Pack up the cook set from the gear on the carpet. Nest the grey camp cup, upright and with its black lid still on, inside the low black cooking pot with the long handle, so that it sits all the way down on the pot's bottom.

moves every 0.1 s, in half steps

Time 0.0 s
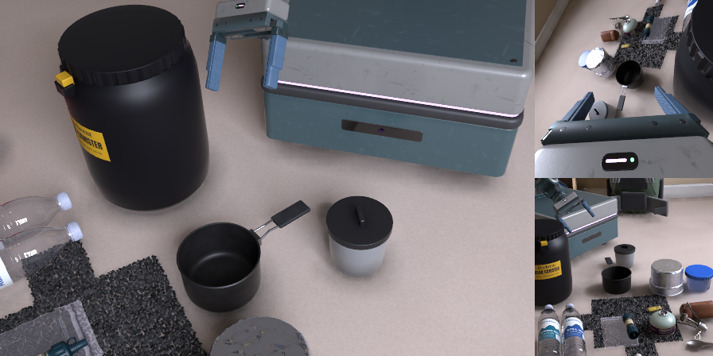C545 R482639442482565426424538552110e466541544

hold
R507506493502498497500
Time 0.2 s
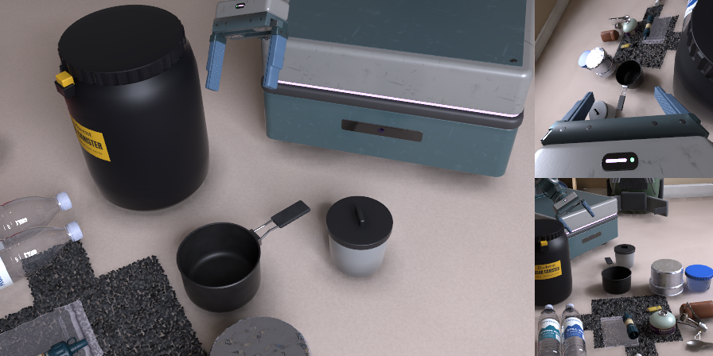C545 R482639442482565426424538552110e466541544

R516514482506496494500
R528524471513494492500
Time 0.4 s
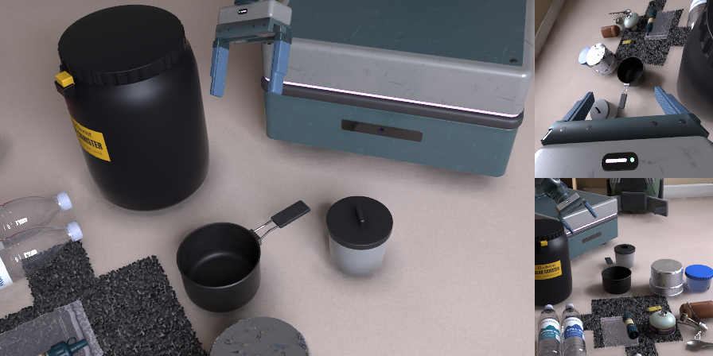C545 R485641440486568428424539552110e465541540

R539532461519494489500
R554536457524496492500
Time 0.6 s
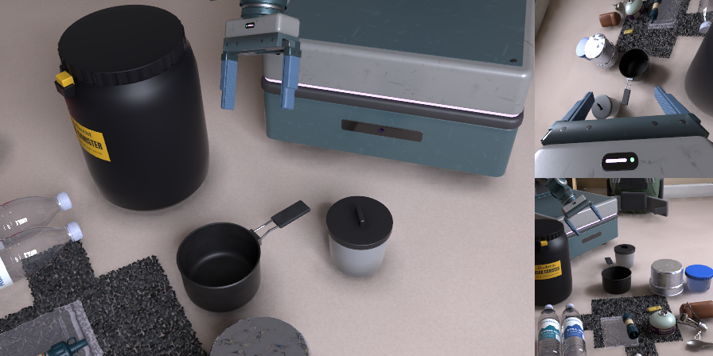C545 R489645435490574433425538553110e461539529

R567534455528498497500
R575530461528502504500e496500326
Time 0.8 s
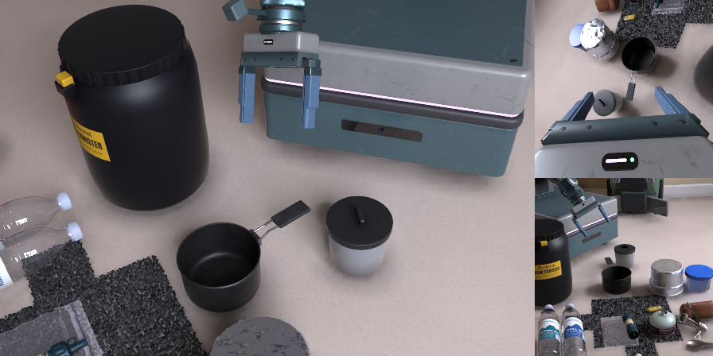C545 R497649430491580441424533557110e459539512

R580526468527506513500
R583524478523508520500
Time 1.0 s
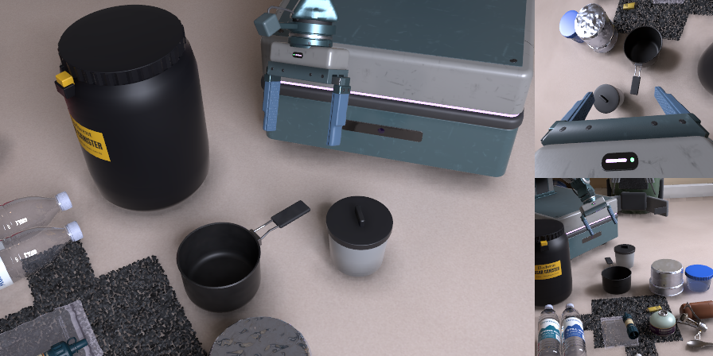C545 R506652427485585450424523561110e459540493

R585522483519510522500
R584524485515512524500
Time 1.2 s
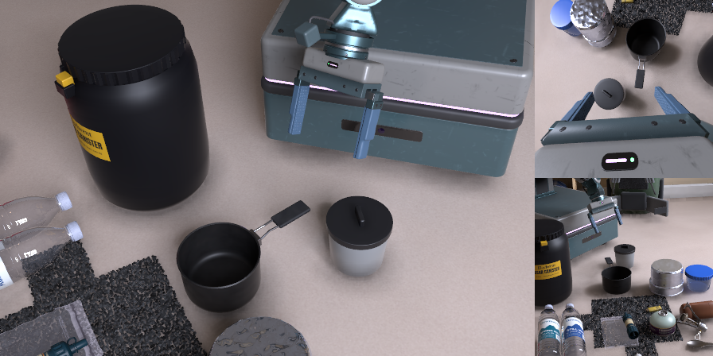C545 R516654425476587456426512566110e463547478

R581528486509514527500
R573532487503512525500e573596402
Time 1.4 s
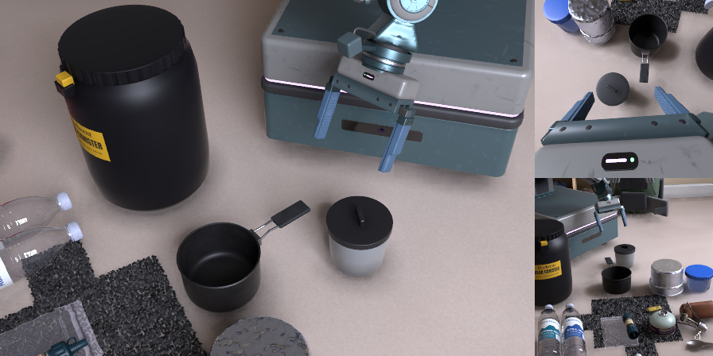C545 R522656424467586460427505569110e470558465

R556536487496508521500
R535534487490504515500
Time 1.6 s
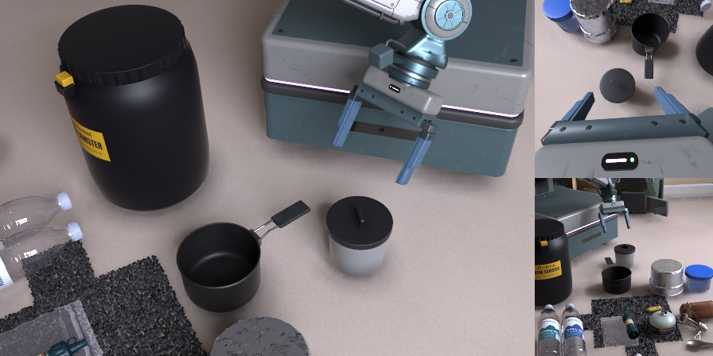C545 R530662422458581460430499571110e478567457

R515526488490500508500
R503516492492498505500
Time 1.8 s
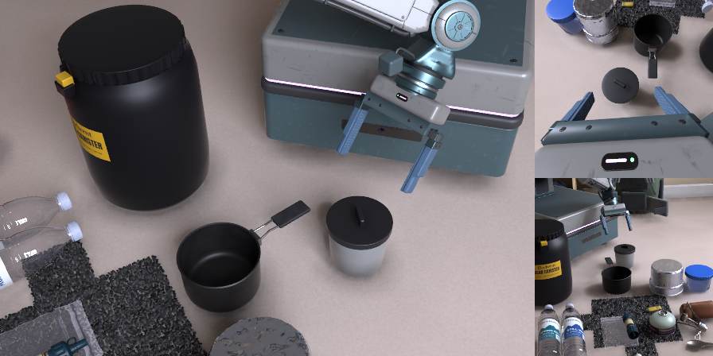C545 R531664421456579457430500571110e481572455

R498508496
R498504499
